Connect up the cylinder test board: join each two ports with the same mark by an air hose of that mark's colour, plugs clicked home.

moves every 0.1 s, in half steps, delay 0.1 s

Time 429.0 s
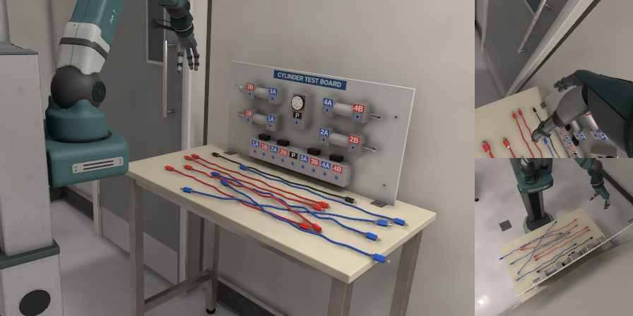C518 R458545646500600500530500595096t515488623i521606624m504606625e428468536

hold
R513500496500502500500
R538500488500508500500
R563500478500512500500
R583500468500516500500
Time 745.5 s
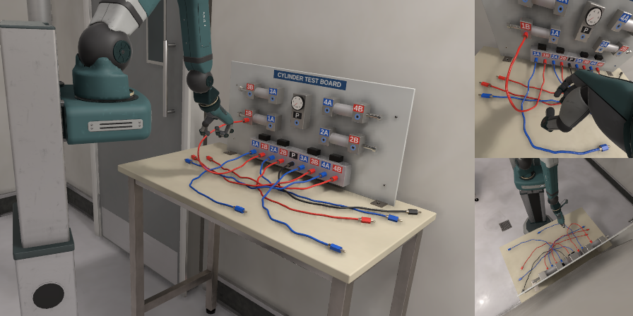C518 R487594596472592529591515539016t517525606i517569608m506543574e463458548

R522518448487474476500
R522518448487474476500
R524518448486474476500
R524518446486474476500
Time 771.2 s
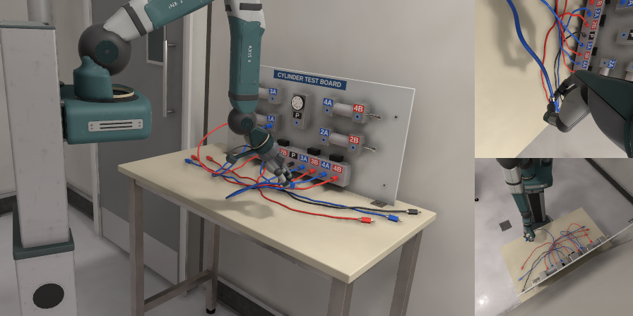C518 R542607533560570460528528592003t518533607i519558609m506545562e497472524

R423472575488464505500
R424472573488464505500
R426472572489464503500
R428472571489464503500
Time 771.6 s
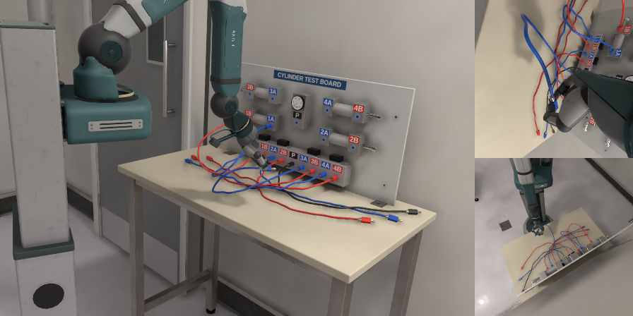C518 R527601548566569471503537593003t518534607i519558609m506545562e486464532

R429474569489464503500
R429474567489464503500
R429474567489464503500
R431474569489464501500
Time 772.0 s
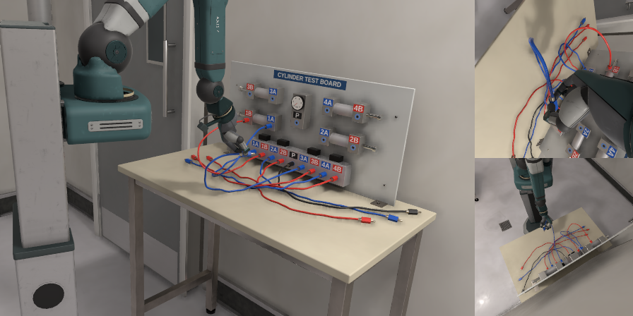C518 R514596561571568482481543588003t518534607i519559609m506545562e474458538

R436472572489464501500
R445470577489464501500
R463466588487466501500
R480462596487468501500
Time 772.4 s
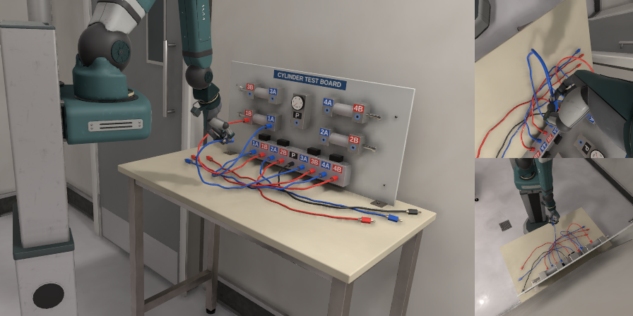C518 R500590577573568497456551574003t518534607i519559609m506545562e462452541

R503458600487474501500
R524458599487478501500
R542462593487484501500
R554464588489488501500
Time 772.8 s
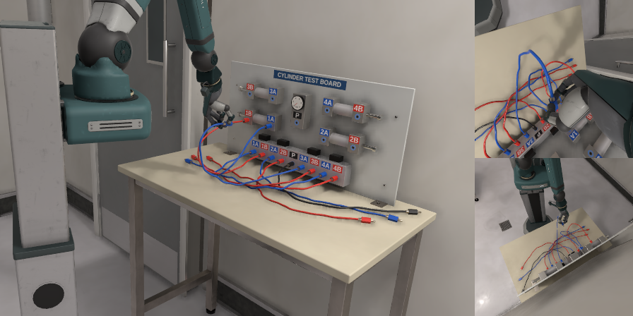C518 R500581597573568505443557559003t518534607i519559609m506545562e457451543

R561464586490490499500
R563464584490490499500
R564468582492490500500
R566470583492492500500
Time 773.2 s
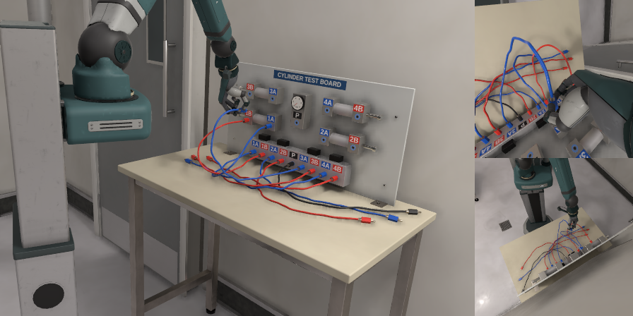C518 R512574616572569505438562549003t518534607i519559609m506545562e460457548

R565476578494494500500
R560482571496496501500
R548490554
R538494538
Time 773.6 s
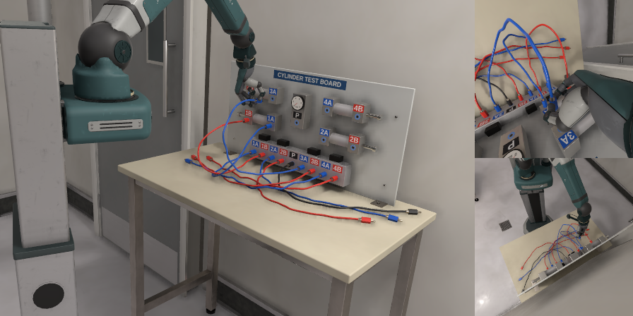C518 R525569632572570504436564542003t518534607i519559609m506545562e466468556

R521496522
Rt502522486i505478483
Rt501520488i504480485
Rt500516491i503483488m500501499
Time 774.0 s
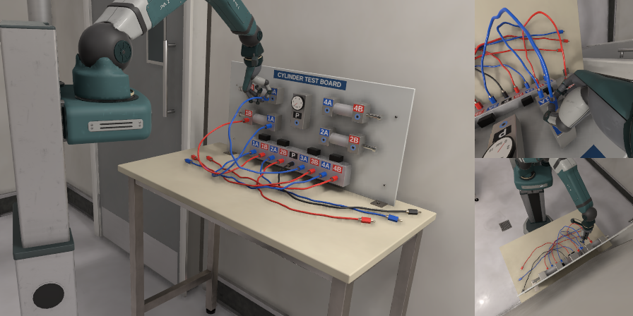C518 R530568638572569504436564542003t518534607i519558609m506545562e469474559

R500500498t500512493i503487491
Rt499510494i502488492m500500499
R500500500500500500500
hold
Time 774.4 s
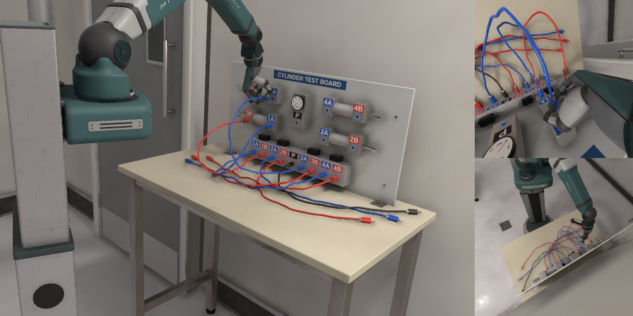C518 R530568637572569505436564542004t518533607i518558608m506546562e469473559

hold
hold
hold
Rt501510495m500500501
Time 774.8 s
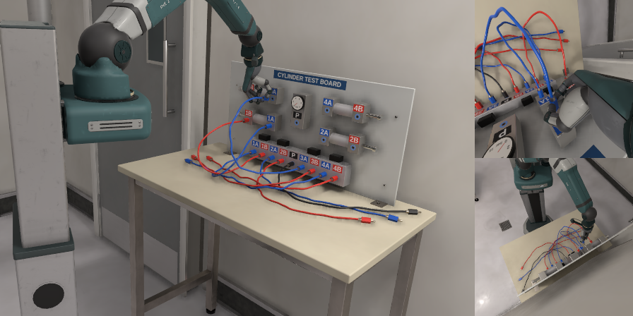C518 R530568638572569505436564542004t517533607i518559609m506545561e469473559

hold
hold
R502500500502500499500
R506500500505500497500
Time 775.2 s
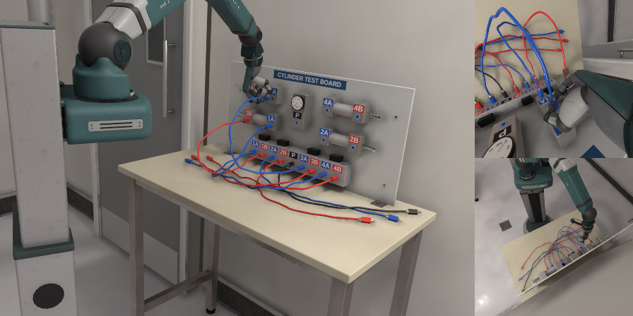C518 R530568638572569505436564542004t518533607i518558608m506545562e469473559

R506500500505502497500
R506502500505502497500
hold
hold
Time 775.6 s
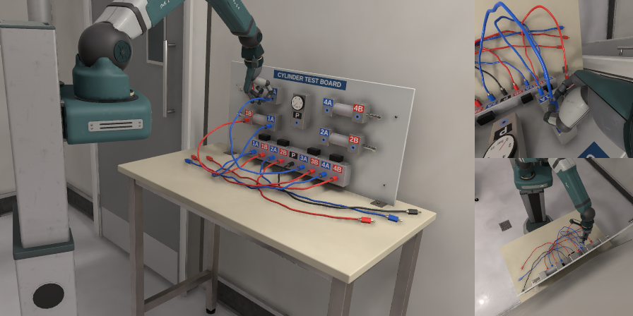C518 R532569638574567506438564545004t518533607i518558608m506545562e469473559

hold
R501500502502498499500
R502502507503498497500
R504504509
R504504507
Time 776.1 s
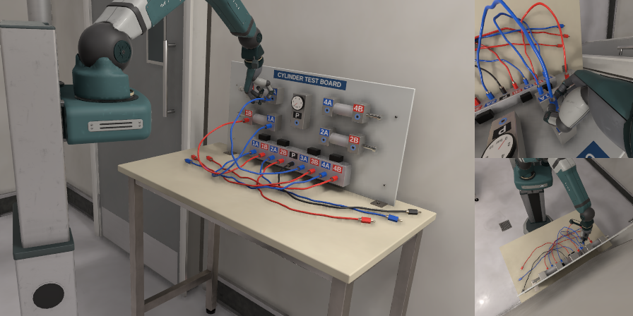C518 R532569638574566508438564546004t518533607i518558608m506545562e469473559

R506502508
R506502508
R506500508t500512495i503487491
R510500509t500514492i503485489
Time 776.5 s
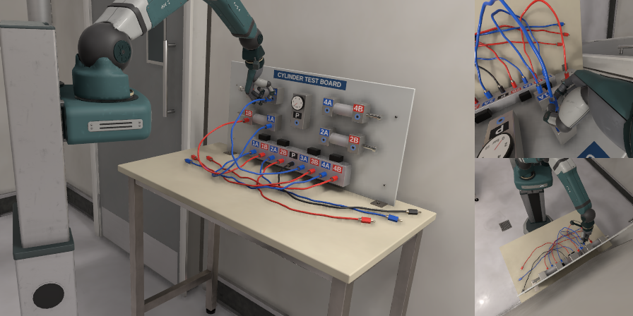C518 R533569640574566508438564546004t518533607i518558608m506545562e470475560

R512498511t501517491i504483488
R510498509t501520489i504481487
Rt501522486i504480485
Rt501524484i505478483
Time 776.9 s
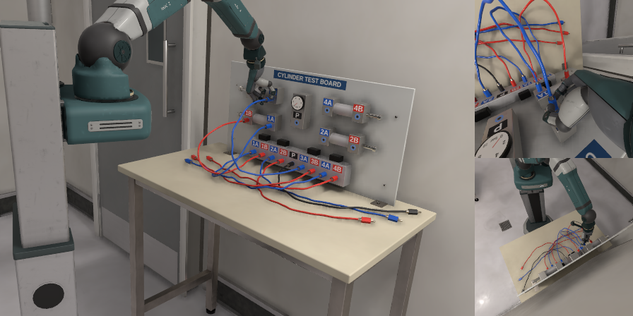C518 R534569641574566508438564546004t519532607i519558607m506545562e470476560

hold
hold
Ri505478484
hold
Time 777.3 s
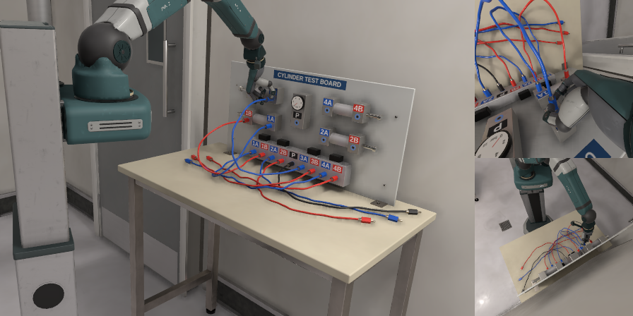C518 R534569641575566508438564546004t519533607i519558607m506545562e470476560

R505500503
hold
hold
hold
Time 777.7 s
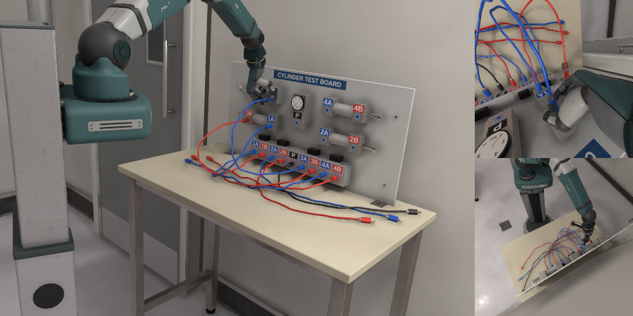C518 R534569641575566508438564545004t519533607i518558607m506545562e470476560

hold
hold
hold
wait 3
R504498501
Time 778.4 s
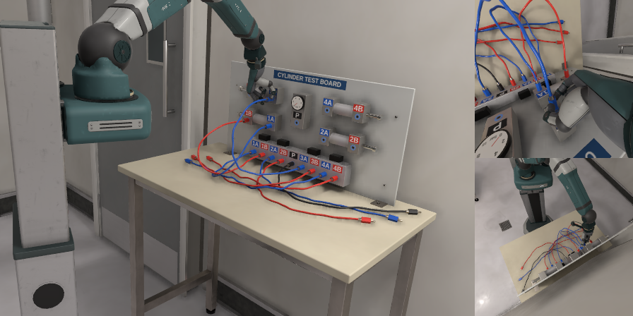C518 R534569641575566508438564546004t519533607i518558607m506545562e470476561

R503500503
R503500505
R505500505
hold
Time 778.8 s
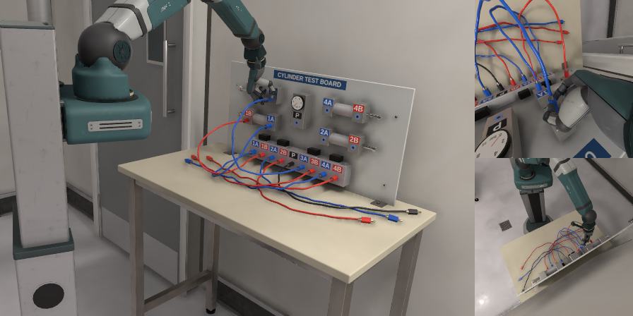C518 R534569641575566508438564546004t519533607i518558607m506545562e471476561

hold
R505500503
hold
hold
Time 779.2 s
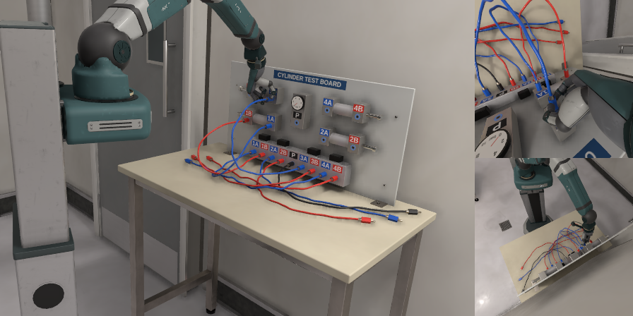C518 R535569642575566508438564545004t519533607i518558607m506545562e471477561

hold
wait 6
R503500503t500516491i503485491
R502500500t500503499i501497499
Rt500498500i500501500
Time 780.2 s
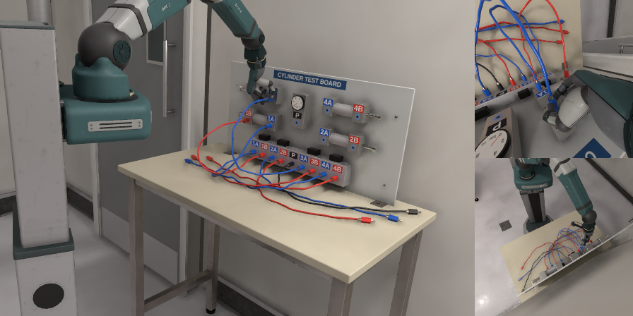C518 R535569642575566508438564545004t519533607i519558607m506545562e471477561

R499502498502502500500t500495501i499504500
R488502491504504501500t500496500
R477502484504504501500
R474502481504504501500t500500499i500502500m500499502
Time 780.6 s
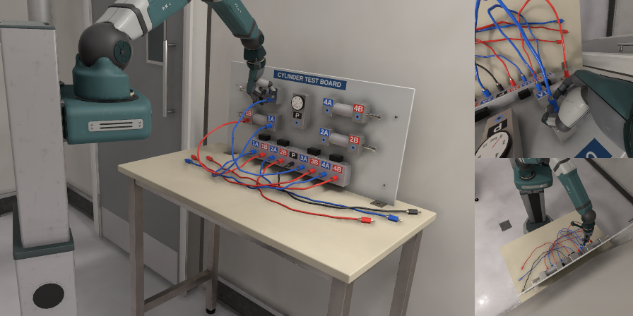C518 R534569641575566508439563547009t519529608i518561608m506545562e470475560

R478502482504504501500t499501499m500499506
R488502491t499502499i500501500m500500507
R495502497m500500506
Rt499501500m500500506
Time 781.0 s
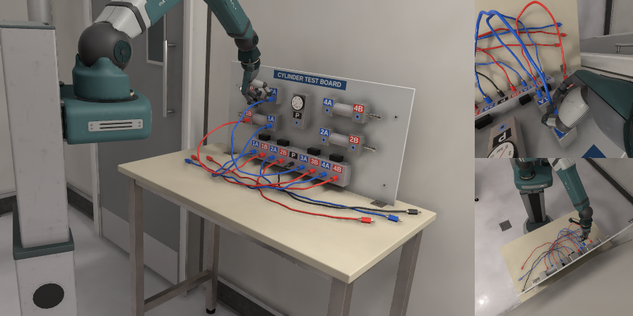C518 R530570638575566508440562550009t519529607i518563608m506544566e468471558

Rm500499505
Rt499505500i500495500
hold
Rm500500501
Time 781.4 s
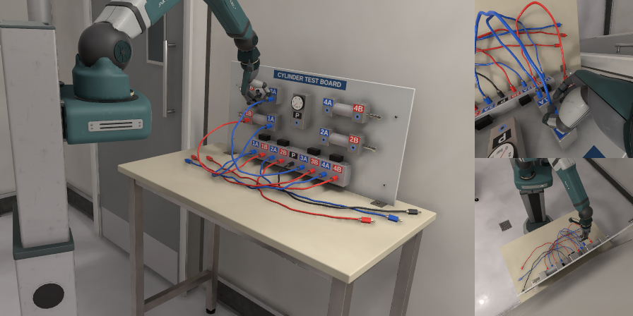C518 R529570638575566508440562550007t518531607i518562608m506544573e468471558

Rt500498500i501495500
R500500500i501495500
Ri501495500
Ri500495500
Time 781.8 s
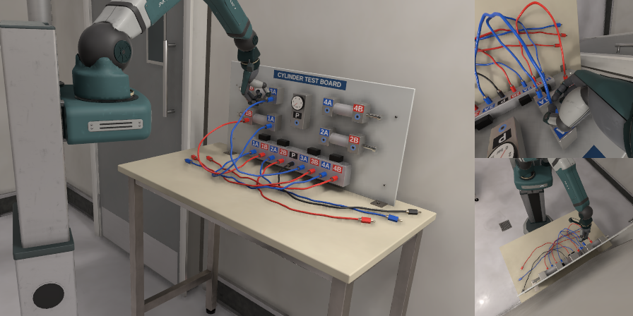C518 R529570637575566508440562550003t518532607i519556608m506543574e468471558

Rt501507497i501495497m500500499
Rt500505500i500498500m499500500
Rt500503500i501496499m500500501
Rt499498500m500500501
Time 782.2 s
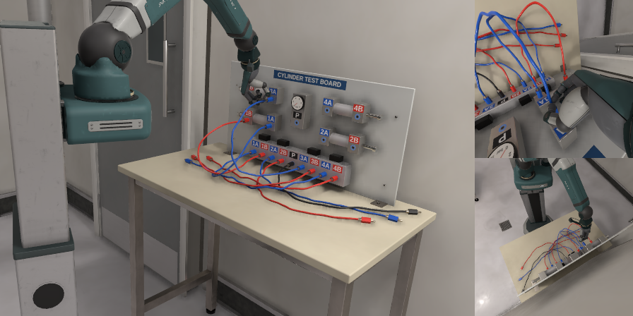C518 R529570637575566508440562550000t518534606i519552607m506543574e468471558

Rt500503499i500498499
Rt501513494i502490493m500500498
R505498503t503523487i504483486m500500497
R511498507t503526483i505479482m500500497
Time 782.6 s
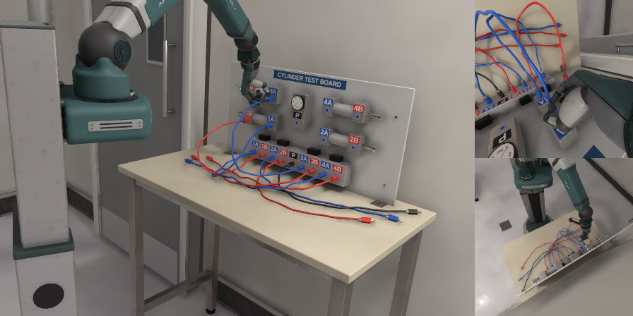C518 R529570637575566508440562550000t518534607i519551608m506543574e468471558

R514498512t503526483i505479482m500500497
R514500516m500500497
R518500519t503526482m500500497
R519500521m500500497
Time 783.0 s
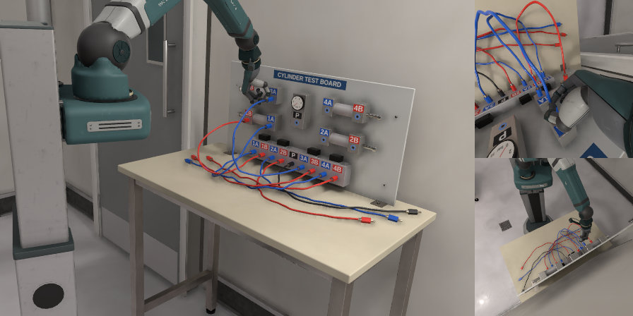C518 R530569638575566507440562550000t518535607i520550607m506544570e468472559

R521502522i505479481m500500497
R521504522m500500497
R523504522m500500497
R521504522i505479482m500500497
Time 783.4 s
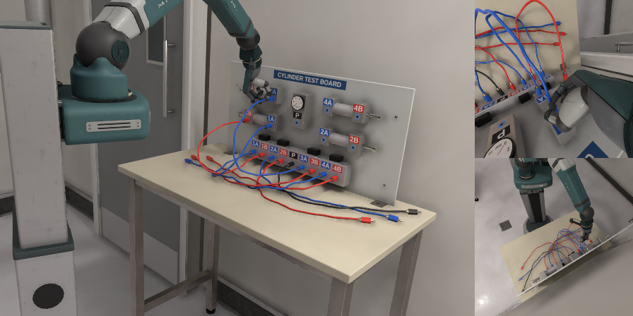C518 R531569639575566507440562550000t518535606i520550607m506544567e469473559

R512504511
R500504500m500501498
R497504497
R495504495m500501499
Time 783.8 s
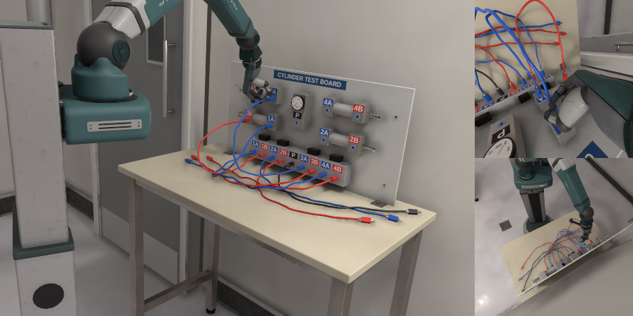C518 R531569639575566508440562550000t518535607i519550607m506544564e468472558

R497502497500500500500i505478481
Rt504526481i506478480
hold
Rt504527481
